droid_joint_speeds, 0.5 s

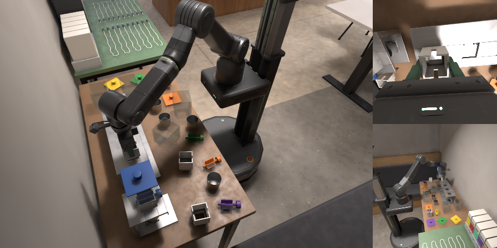R joints -32 58 49 0 73 32, 663 300 192, 0 0 -100, -1 -100 0, 58. Torso joints 475. Base. Camera 652 853 912, -24 -61 -76, -92 39 -1

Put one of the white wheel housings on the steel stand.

[0.00, 0.05, 0.03, 0.00, -0.08, 0.00, 0.57, 0.000, 0.000, 0.000, 0.000]
